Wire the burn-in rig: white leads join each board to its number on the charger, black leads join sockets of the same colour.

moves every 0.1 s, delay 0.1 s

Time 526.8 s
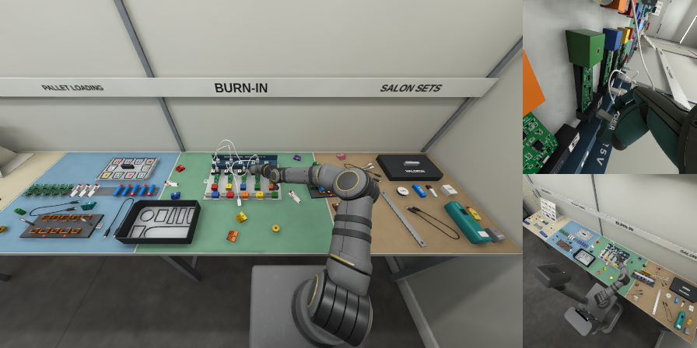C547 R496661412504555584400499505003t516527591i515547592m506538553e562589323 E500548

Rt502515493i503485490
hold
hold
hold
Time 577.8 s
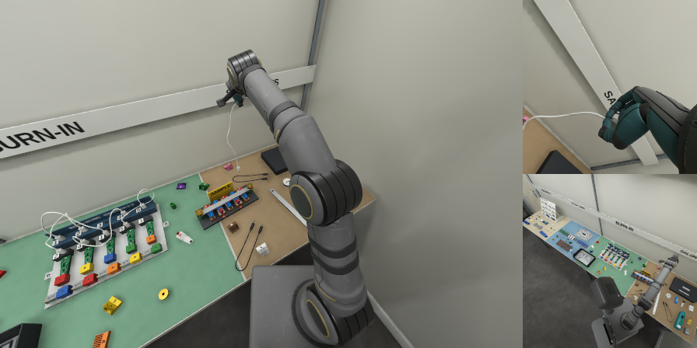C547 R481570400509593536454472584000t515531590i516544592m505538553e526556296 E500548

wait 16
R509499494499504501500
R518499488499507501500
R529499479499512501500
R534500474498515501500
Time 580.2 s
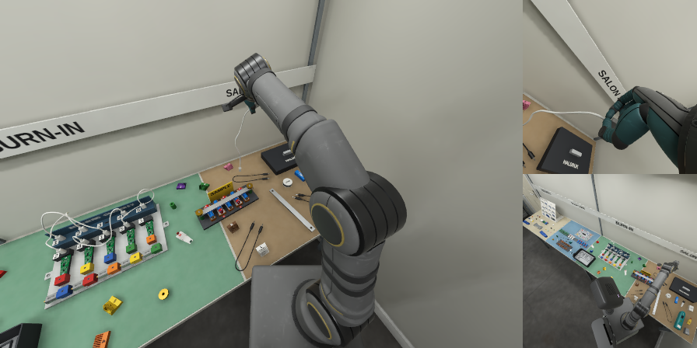C547 R494570389514594530476474593000t515531590i516544591m505538553e531549283 E500548

R514505462497518501500
R516504456498515501500
R519503453498513501500
R521503452498511501500
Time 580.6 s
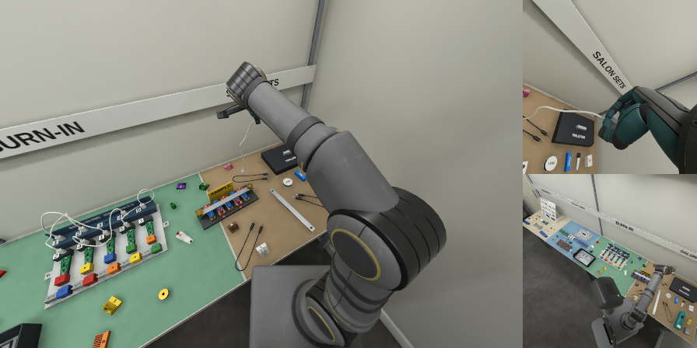C547 R500572376519595524499476597000t515531590i516544591m505538553e535547274 E500548

R522504453498510501500
R521504455498510501500
R517504461498510501500
R512503469498510500500
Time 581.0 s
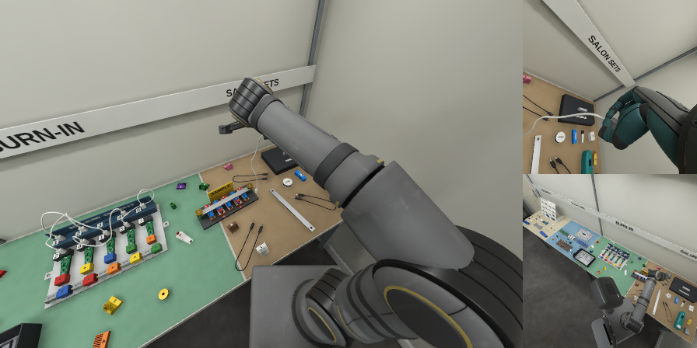C547 R507574359520596520512477597000t515531590i516544591m505538553e544546262 E500548

R507502482498507500500
hold
hold
hold
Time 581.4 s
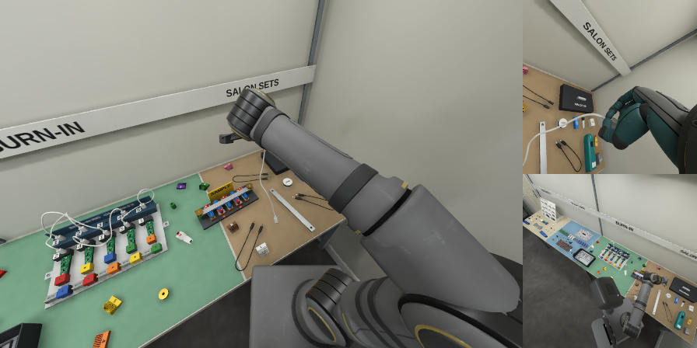C547 R510575350521596517521479595000t515531590i516544591m505538553e547547257 E500548

hold
hold
hold
B499502502
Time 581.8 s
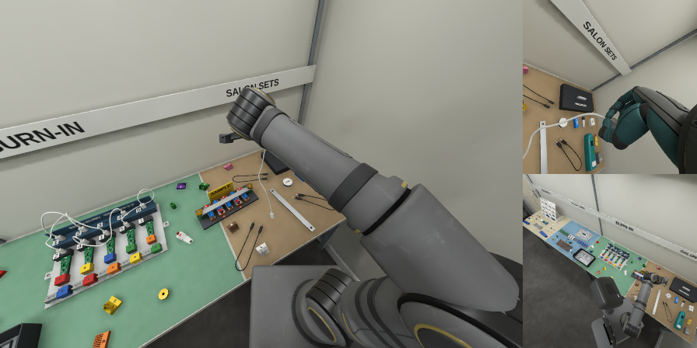C547 R510575350521596517521479596000t515531590i516544591m505538553e546547257 E500548

B497509510
B493521522
B489533534
B484543545
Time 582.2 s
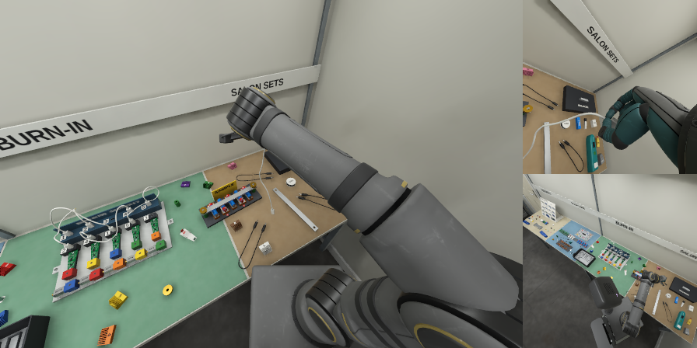C547 R510575350521596516521479596000t515531590i516544591m505538553e545547257 E500548

B481550554
B478557561
B477561565
B475563568
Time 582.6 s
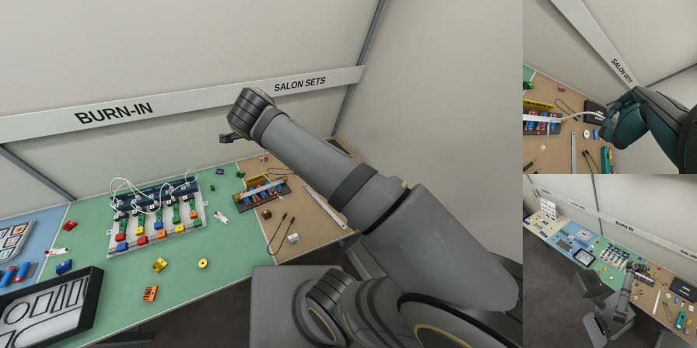C547 R510575350521596516521479596000t515531590i516544591m505538553e546547257 E500548

B475563568
B476560565
B479555560
B482549552
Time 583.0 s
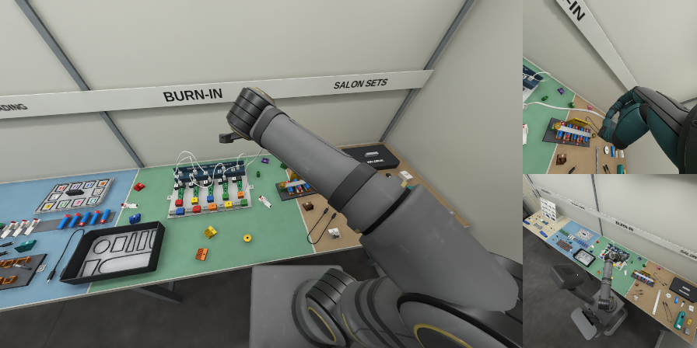C547 R510575350521596516521479596000t515531590i516544591m505538553e547547257 E500548

B486541543
B489530532
B493519520
B497508508
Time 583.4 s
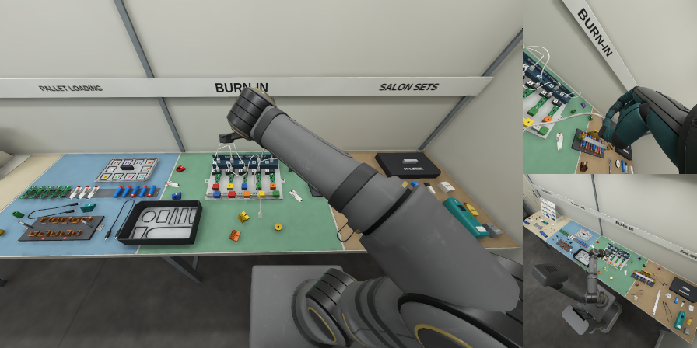C547 R510575350522596517521479596000t515531590i516544591m505538553e548547257 E500548

hold
hold
hold
hold
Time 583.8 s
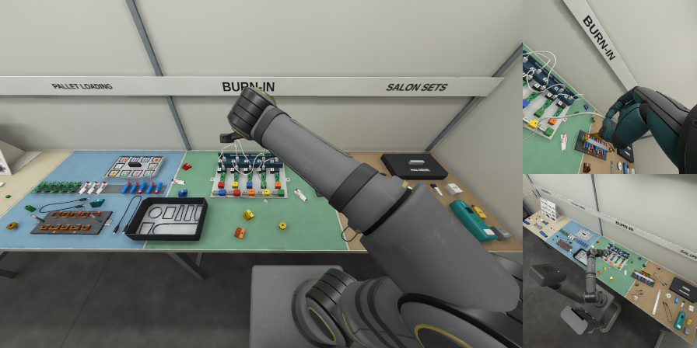C547 R510575350521596516521479596000t515531590i516544591m505538553e546547257 E500548

hold
hold
hold
hold
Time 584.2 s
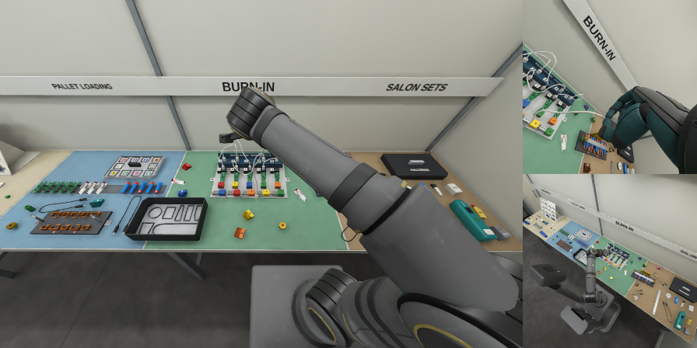C547 R510575350521596516521479596000t515531590i516544591m505538553e546547257 E500548

hold
hold
hold
hold
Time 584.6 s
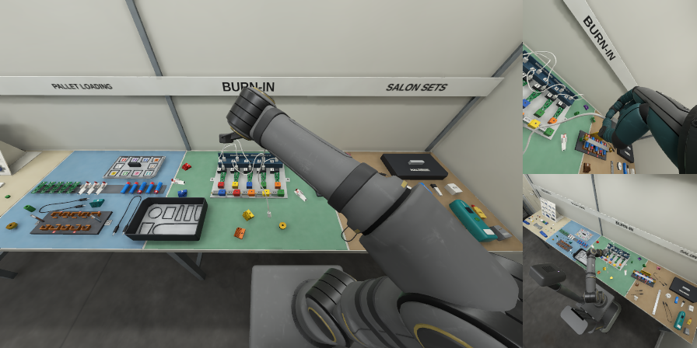C547 R510575350521596516521479596000t515531590i516544591m505538553e546547257 E500548

hold
hold
hold
hold
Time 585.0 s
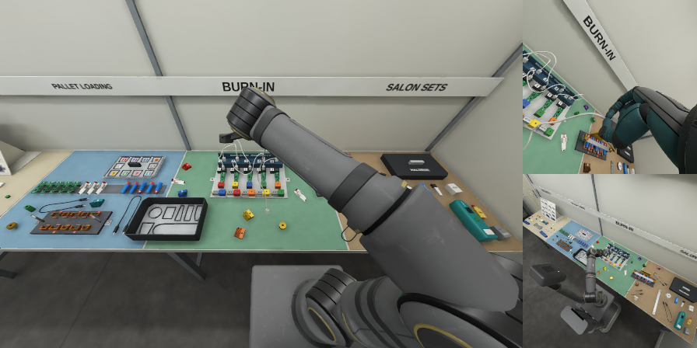C547 R510575350521596516521479596000t515531590i516544591m505538553e546547257 E500548

hold
hold
hold
hold
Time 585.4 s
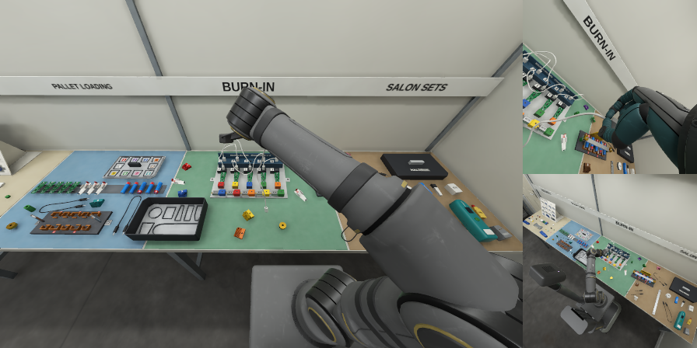C547 R510575350521596516521479596000t515531590i516544591m505538553e546547257 E500548

hold
hold
R500510501
R498521504
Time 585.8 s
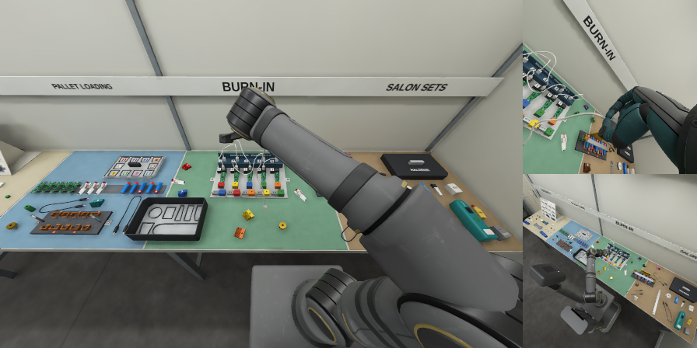C547 R510575350521596516521479596000t515531590i516544591m505538553e546547257 E500548

R491532514
R484537525
R481540537
R484541546
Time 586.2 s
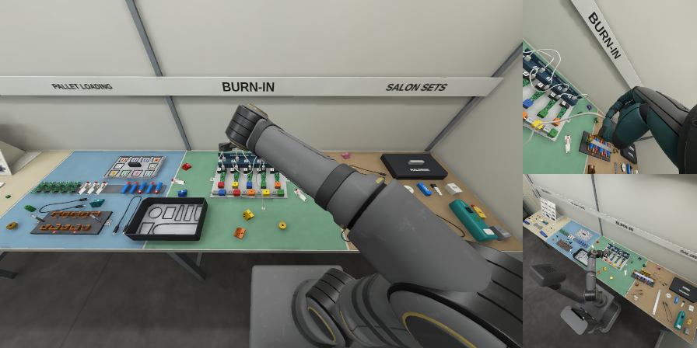C547 R507584354521596516521479596000t515531590i516544591m505538553e544546260 E500548

R491539552
R500537554
R514536548
R527537537500500500500
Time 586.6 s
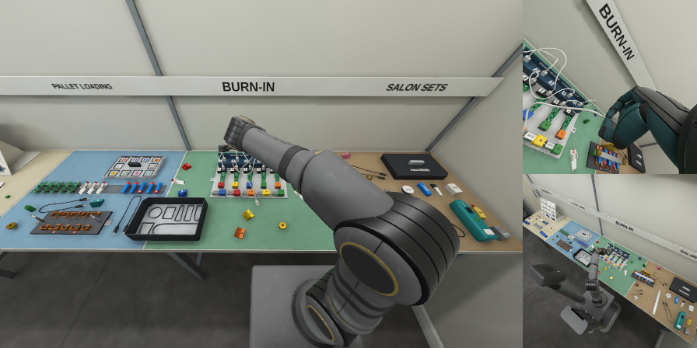C547 R503598371522596516521480596000t515531590i516544591m505538553e534547274 E500548

R538540519496502500500
R543543505490505499500
R540546503485508499500
R532549507482510498500
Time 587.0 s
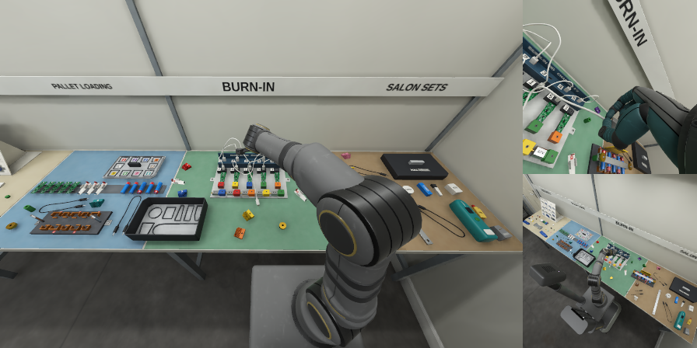C547 R514613380522597511523484596000t515531590i516544591m505538553e532549281 E500548

R524553506481512499500
R518554497481513499500
R513550482481513500500
R511543468482514500500
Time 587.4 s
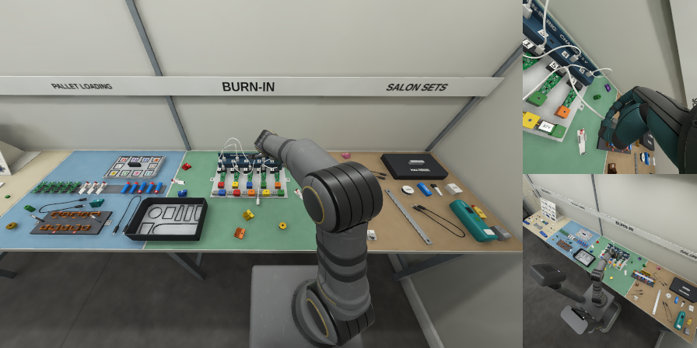C547 R523631380524596485536505593000t515531590i516544591m505538553e529554293 E500548

R509538460482514501500
R510536458483515501500
R511539462483515502500
R513542467484516501500
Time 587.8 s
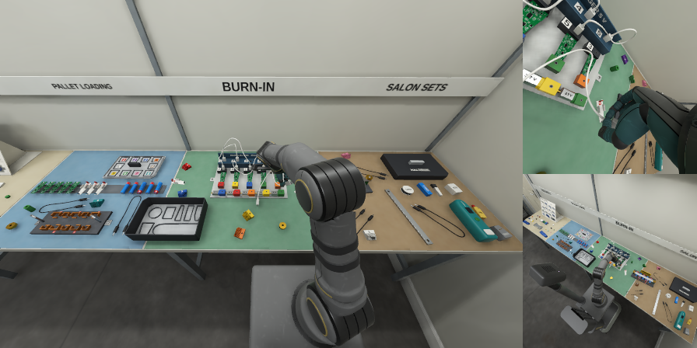C547 R527646367518590461551525582000t515531590i516544591m505538553e528556298 E500548

R515545474486513501500
R515545481489510501500
R513540487494506501500
R509533492
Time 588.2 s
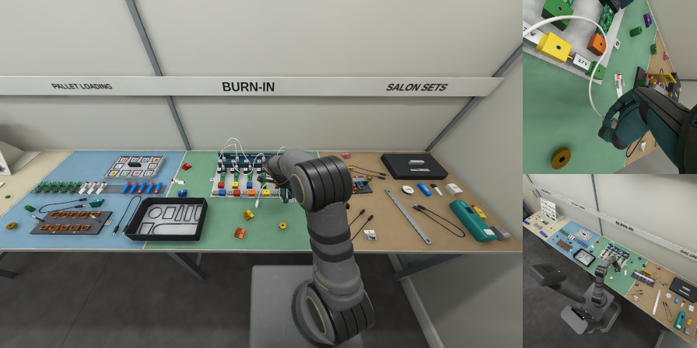C547 R531661356509582443563539567000t515531590i516544591m505538553e527561305 E500548

R506524496
R503517498t501509496i502491495
hold
hold
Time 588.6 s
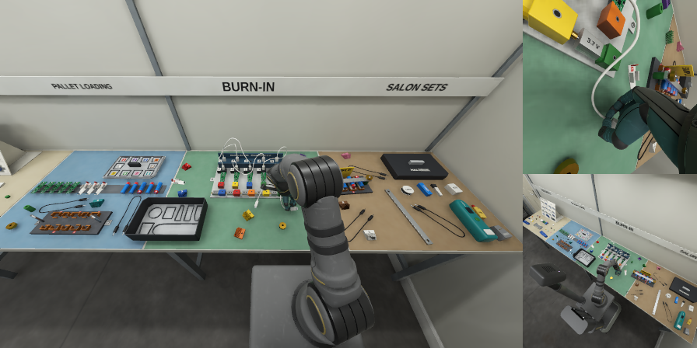C547 R533671354507581441565541564000t515531590i516544592m505538553e526565309 E500548

R501500500
R501500500
hold
hold
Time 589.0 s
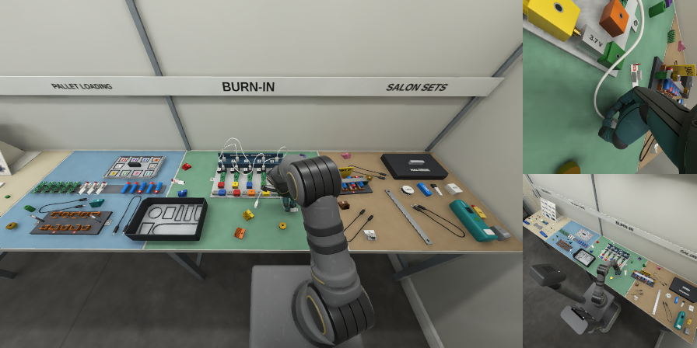C547 R533672354507581441565541564000t515531590i516544592m505538553e526566310 E500548

hold
hold
hold
hold
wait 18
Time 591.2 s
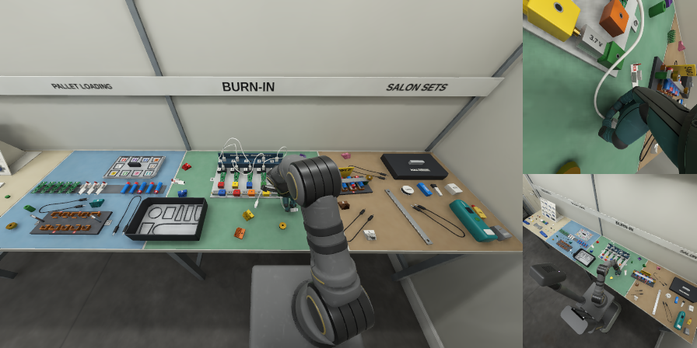C547 R533672354507581441565541564000t515531590i516544592m505538553e526566310 E500548

hold
hold
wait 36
Rt500503498i501499497m500500502
Rt499494500i499509499m500499506
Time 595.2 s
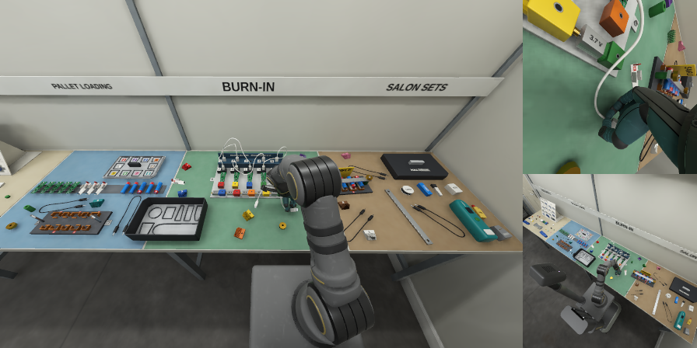C547 R533672354507581441565541564000t515531590i516544592m505538553e526566310 E500548

Rt499490502i498514500
Rt499489501i498513500m500500505
Rt500494500i499507500m500500505
hold
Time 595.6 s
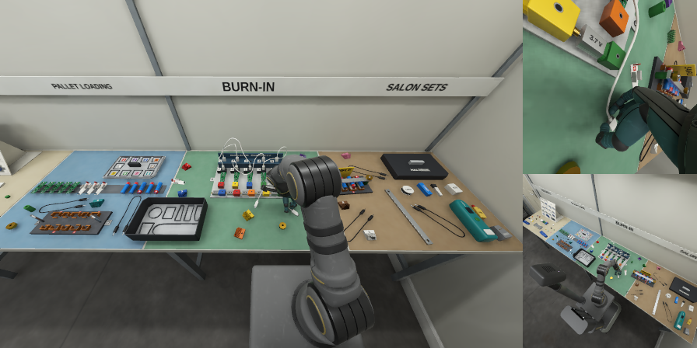C547 R533672354507581442565541564012t514522591i514556591m505537559e526566310 E500548

Ri499502501
Ri500503501
hold
R500496501
R500487501
R499478502500498501500
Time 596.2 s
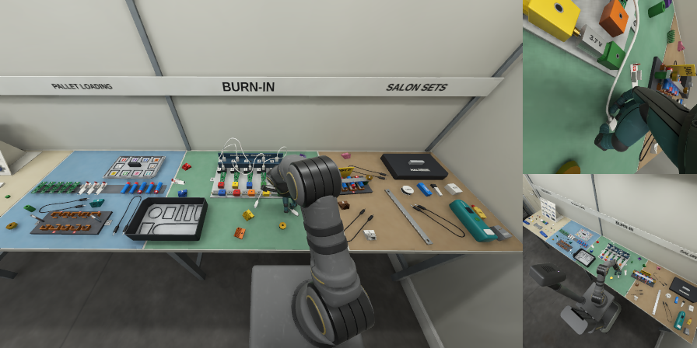C547 R533672354507581442565541564014t514521590i514558591m505537562e526566309 E500548

R495473503500494503500i500499500
R491475505501490505500
R488481505502485507500
R488486504503482509500i500499500
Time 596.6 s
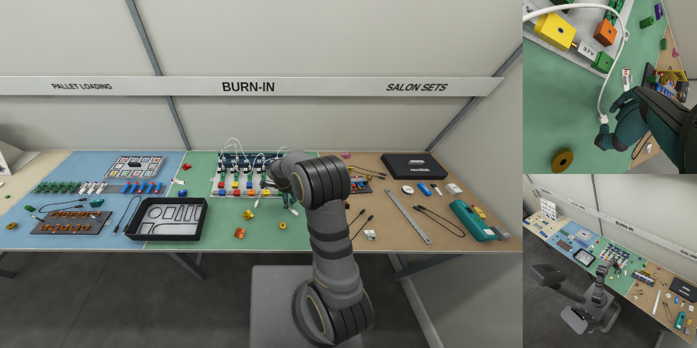C547 R532664355508581442560542568014t514521590i514559592m505537562e528561305 E500548

R488489504503480510500
R488490504503480510500
R488490504503480510500
R487490504504480510500
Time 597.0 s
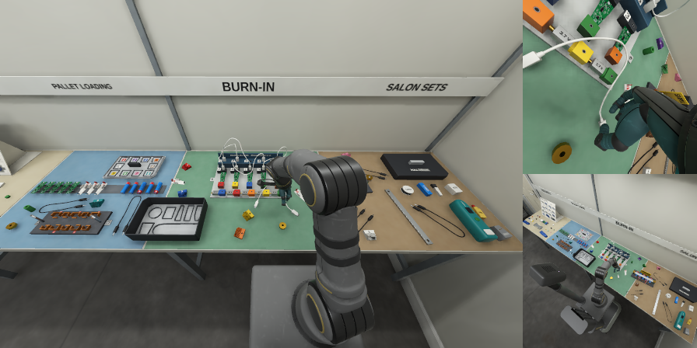C547 R527659356512584448537545581014t514521590i514558592m505537562e531557300 E500548

R487491504504480510500
R487492504503480510500
R487492505503480510500
R487492505503480511500
